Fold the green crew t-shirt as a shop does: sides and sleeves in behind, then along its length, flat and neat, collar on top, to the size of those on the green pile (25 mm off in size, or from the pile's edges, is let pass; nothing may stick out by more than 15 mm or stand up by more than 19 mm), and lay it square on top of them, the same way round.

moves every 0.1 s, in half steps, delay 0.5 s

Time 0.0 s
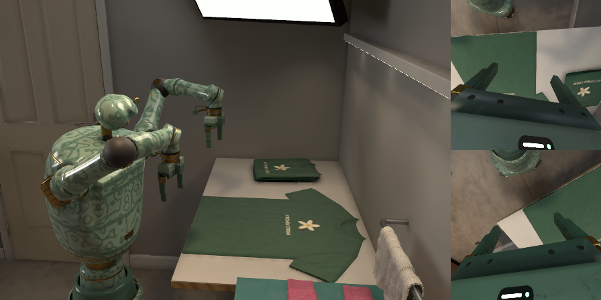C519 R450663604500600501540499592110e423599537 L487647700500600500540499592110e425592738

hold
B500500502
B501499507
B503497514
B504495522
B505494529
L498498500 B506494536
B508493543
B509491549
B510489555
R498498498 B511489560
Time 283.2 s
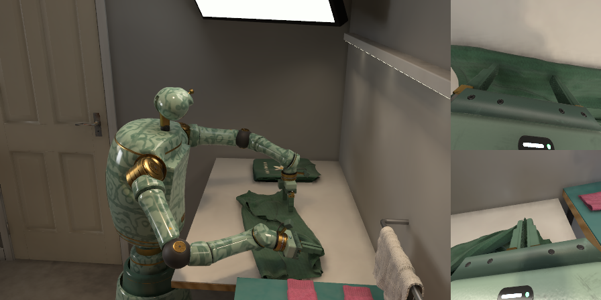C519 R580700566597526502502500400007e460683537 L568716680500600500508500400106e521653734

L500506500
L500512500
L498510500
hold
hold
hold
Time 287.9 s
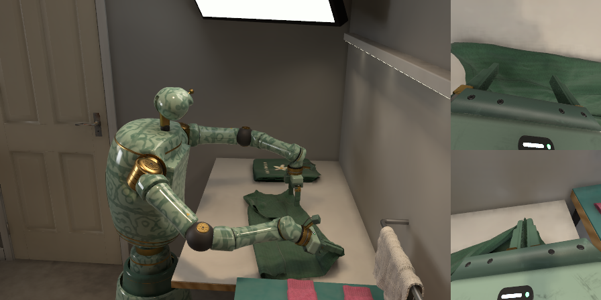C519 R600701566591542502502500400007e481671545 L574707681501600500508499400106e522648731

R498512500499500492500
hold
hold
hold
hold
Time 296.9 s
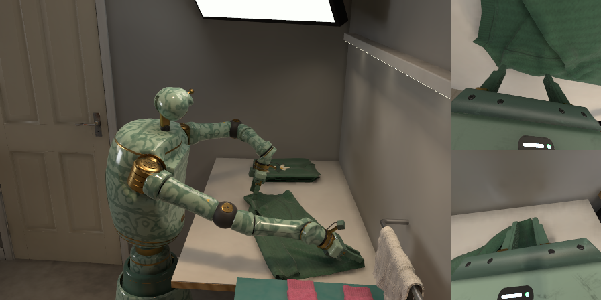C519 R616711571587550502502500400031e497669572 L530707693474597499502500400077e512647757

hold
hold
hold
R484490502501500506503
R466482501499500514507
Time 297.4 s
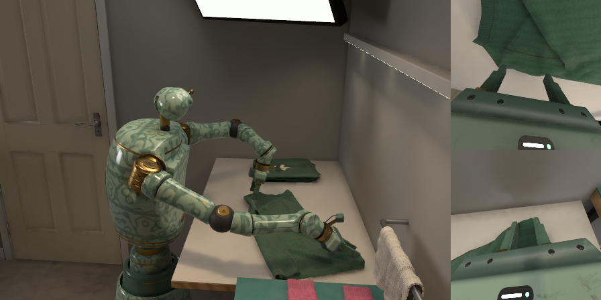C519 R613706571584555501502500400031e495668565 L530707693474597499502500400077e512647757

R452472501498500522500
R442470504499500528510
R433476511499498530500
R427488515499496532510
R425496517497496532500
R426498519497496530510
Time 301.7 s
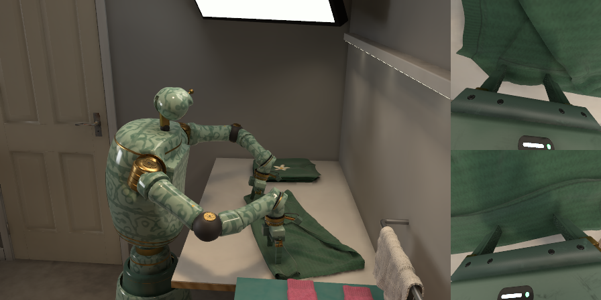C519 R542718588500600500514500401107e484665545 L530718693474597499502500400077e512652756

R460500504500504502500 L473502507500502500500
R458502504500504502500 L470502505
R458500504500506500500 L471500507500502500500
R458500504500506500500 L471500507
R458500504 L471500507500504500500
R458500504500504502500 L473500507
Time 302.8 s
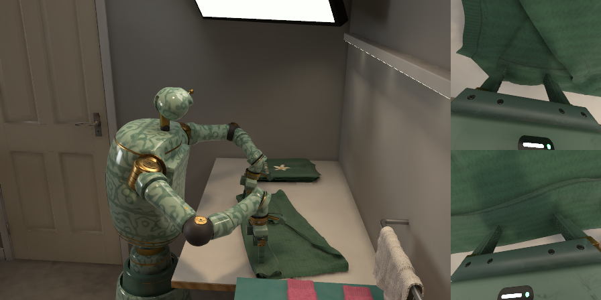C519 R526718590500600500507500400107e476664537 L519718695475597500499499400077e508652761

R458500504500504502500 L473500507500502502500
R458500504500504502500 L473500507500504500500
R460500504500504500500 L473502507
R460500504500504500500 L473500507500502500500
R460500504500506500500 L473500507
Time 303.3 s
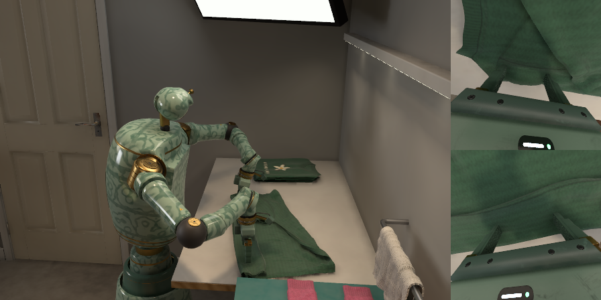C519 R515718591501600500503500400107e471663533 L512718697475597499497498400077e505653765

R458500504 L473500507498502502500
R458500504500504502500 L472500505
R460500504500504502500 L472500505500502500500
R468500503500504500500 L476502504500502500500
R476500502500504500500 L482500504
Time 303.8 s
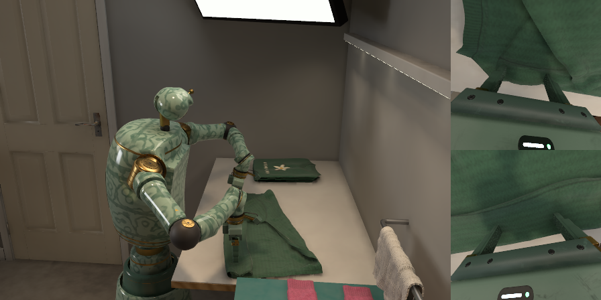C519 R505718592501600500498500400107e466663530 L505718698475597500495498400077e503653767

hold
R496500500
hold
hold
hold
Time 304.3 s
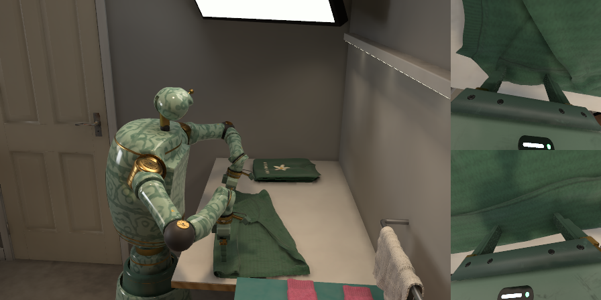C519 R496718593501600500495500400107e463662528 L499718699474597500493498400077e501653770

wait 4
R498480500 L498480500
R500458498500502500497 L500462502500500500497
R510452495500508500500 L504458502502496498500
R521460492500518500497 L506466501502492496497
R533474487500524500500 L508478501502488496500
R537482486500528500497 L510488503504486496500
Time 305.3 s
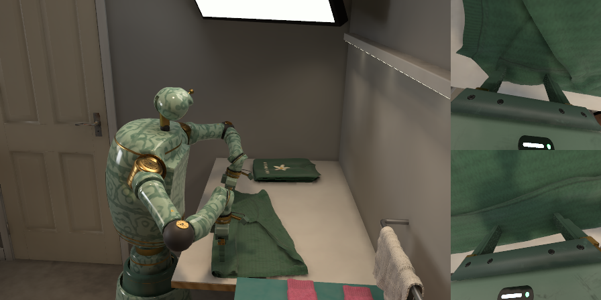C519 R495718593500600500495500400107e463661528 L499717700474597500493498400077e501652770

R539486486500530500500 L513492505504486496500
R539488486498530500497 L513492505504486496496
R537488484498530500500 L510492503503484494500
R537486484500530500497 L510492503503486494500
R537486484500532500500 L510492503504486496500
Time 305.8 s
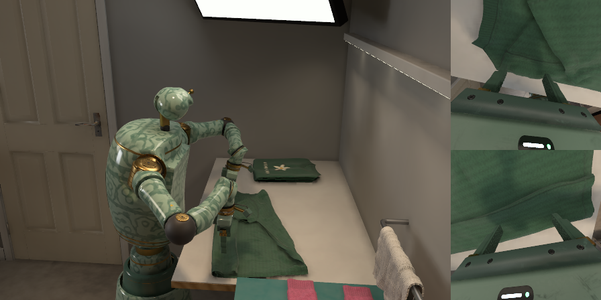C519 R501708591500600500481501402099e465655527 L500709700477597499500499400073e500648771

R539486486500532498496 L512492503502486496496
R539486486500530498500 L512492503501486494500
R539486486500530500497 L510492503503484494500
R539488484500530500500 L510494503504484496500
R541492484500530500497 L514496503504484496495
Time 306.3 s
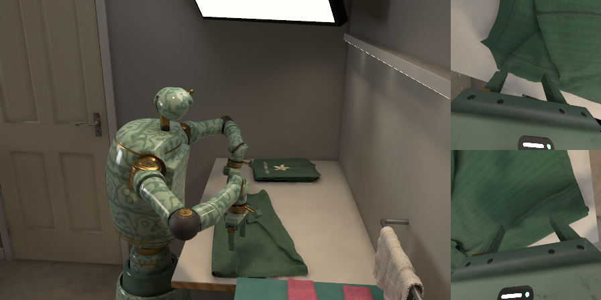C519 R511705587500600500454500411093e468652529 L503707701481598499513502401069e500646771

R543494484500530498500 L519496504501482494500
R545496484500530498497 L520498502501480494500
R547498483500530500500 L520500502501480494500
R547498485500530500497 L520500502502480496496
R547498485498530498500 L522500504502480496500
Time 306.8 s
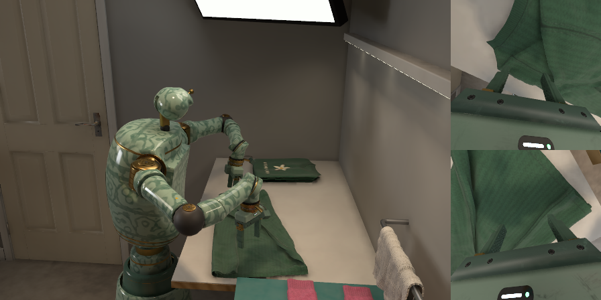C519 R521701583500600500431500428083e472650531 L507705702486599500528503404060e499644772

R547496485498530498496 L522498504501480494500
R547496483500530500500 L520498504501480494500
R547498483500532500497 L520500502501480494496
R547498483500532498500 L520500502501480494500
R547498483500530498497 L520498502501480494500
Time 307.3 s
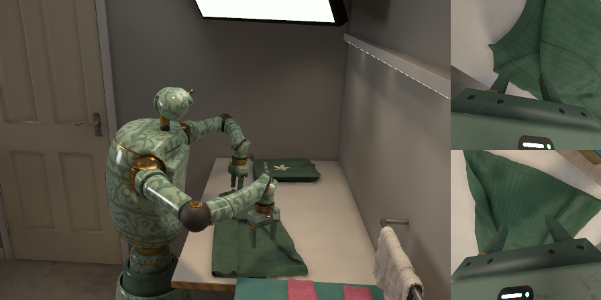C519 R534701578500600501413500450077e477649535 L513705702491600499545503411056e499644772

R547496483498530498500 L520498502501480494500
R545496486498528498500 L520500502501480494497
R537498488500524498500 L518500502502484496500
R525498491500518500500 L512498503502488498500
R514498495 L506498501500494498500
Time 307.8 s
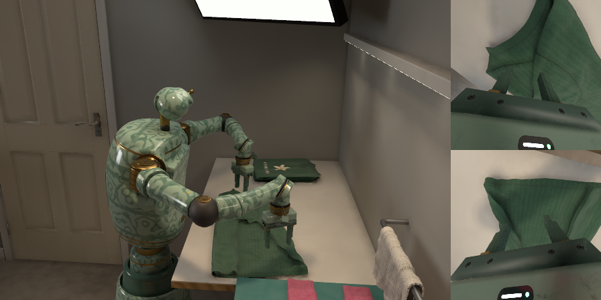C519 R547700574500600501403500477067e484648540 L518705703496600499561502421052e499643772

hold
R500498500500500498500
R498498498
hold
R498500500500500498497
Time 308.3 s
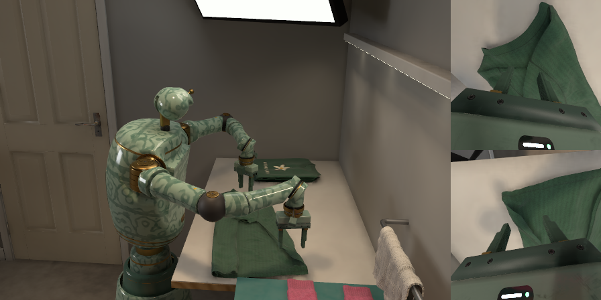C519 R556700571499600500400499498067e489647546 L523705704500600500572501430049e500643771

R500502500499500492500 L502502502
R500506500500500484496 L506504503502502500497
R498508498500500478500 L511506505502504502500
R498510496501500472497 L515508505
R498510498501500470500 L515508507500504500500
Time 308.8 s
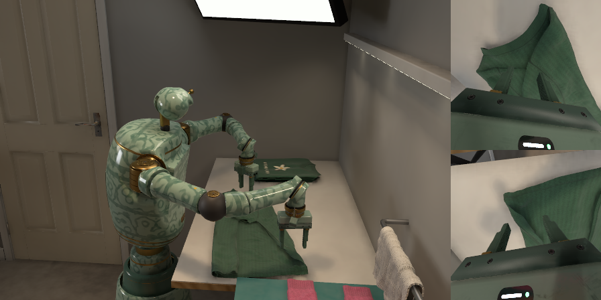C519 R556700571500600500400500498067e488647546 L523705704500600500572500430049e500643772

R498510498501500470497 L515508507502504500496
R498508498501500468500 L515510507502504500500
R498510498501500468500 L517510504502504502500
R498510498501500470500 L517508504502504502500
R498514498501498470496 L515510507500504500500
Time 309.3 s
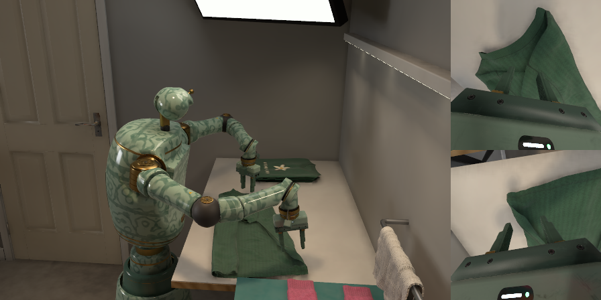C519 R557702570519598500402519499058e480651537 L526707705499600501570501429046e500644771

R502526500501498470500 L509518505
R506534501501500470500 L500522502500502500500
R506532501501500474500 L498520500
R504524500500500482500 L500514498e504502496
R502512500501500490500 L500508500e502496498
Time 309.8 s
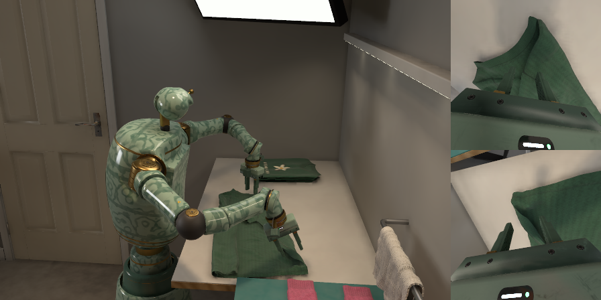C519 R556705570546589500411546499051e469656530 L530709706498600502568503426042e501645770

hold
hold
hold
R504500500
R510500499 L498500500
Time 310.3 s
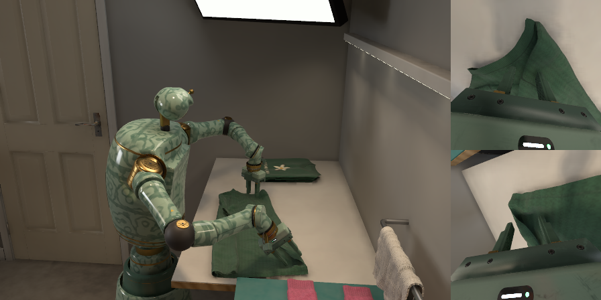C519 R558712569564577501423564499051e463663528 L531714707498600502567503425042e502647769

R516498500 L498502500
R520498502
R522498500 L500502500
R520498500 L500502500
R520498500 L498504500
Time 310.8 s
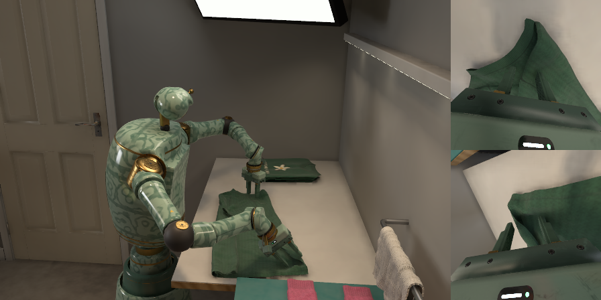C519 R559713569564577501423564499051e464663529 L531714707498600502567503426042e502647769

R520498502
R516498500 L500502500
R512500499
hold
hold
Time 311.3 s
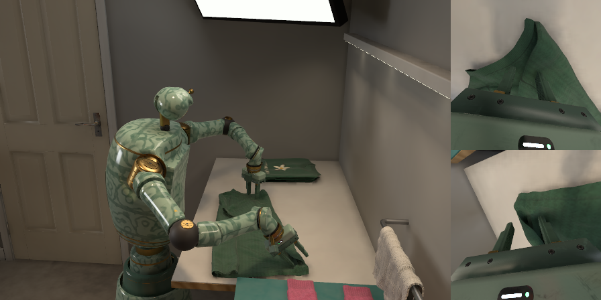C519 R564713569564577501423564499051e468663531 L531715707498600502567503426042e502647769

hold
hold
L498506500
L498512500502500502500
hold
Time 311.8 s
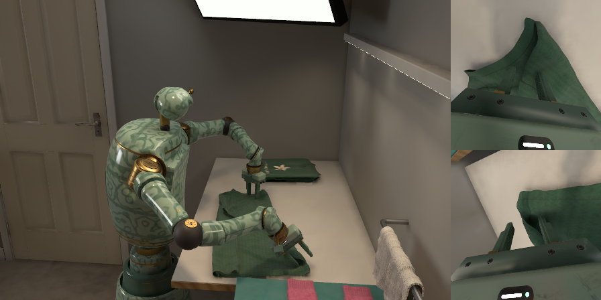C519 R567713570564577501423564499051e470664533 L531716707498600502567503426042e502647769

hold
hold
hold
L500502500
hold
hold
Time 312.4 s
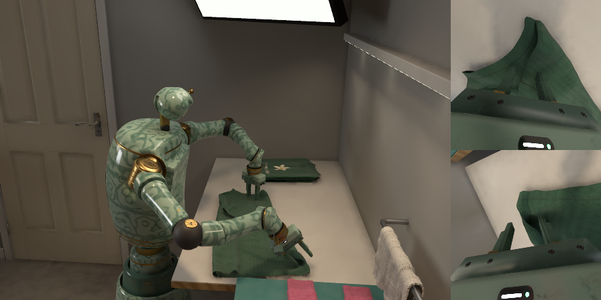C519 R567713570564577501423564499051e469664533 L531717707497600503567504426042e502648769

L498500500
hold
hold
L500502500
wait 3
R498498500500500500493 L500502498500500500493
R496498500500500500485 L502502496500500500487
R494500501 L504500496
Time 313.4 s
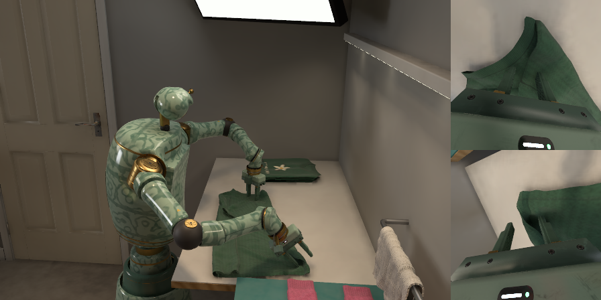C519 R567713570564577501423564499051e469664533 L531718707497600503567504426042e502648769

R492500501500500500492 L504500496502500502495
R492500501 L504500496
R494500501500500500493e497492494 L504500496502500502494
R494498501 L504500496502500502500
R494498499500500500490 L504500496504500502495
R492498499500500500490 L504500496
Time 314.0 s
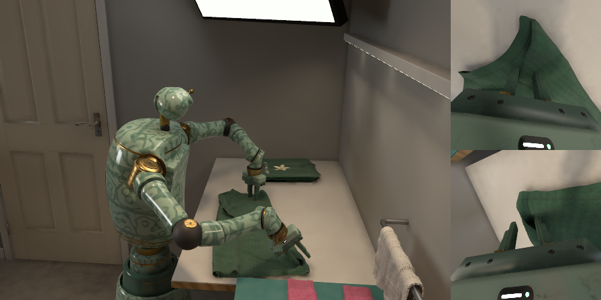C519 R566713570564577501423564499028e469664532 L532718706497600503567504426024e503648767

R492500499500500500494 L504500496502500502493
R492500501500500500494 L505500493502500502494
R494502501 L505502493500500502495
R496500500 L504502496
hold
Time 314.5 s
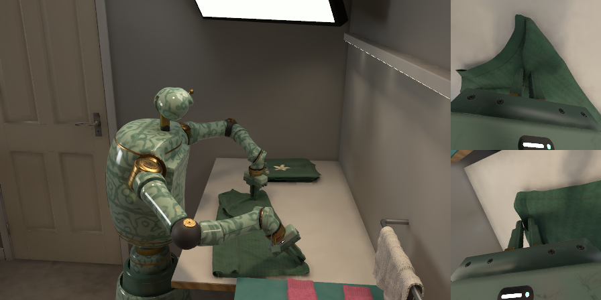C519 R565713570564577501423564499011e468663531 L533718705495600506567508426013e506648765

hold
hold
hold
R494496501500500498500 L500492500495500494500
R488494501 L502484500491500491500
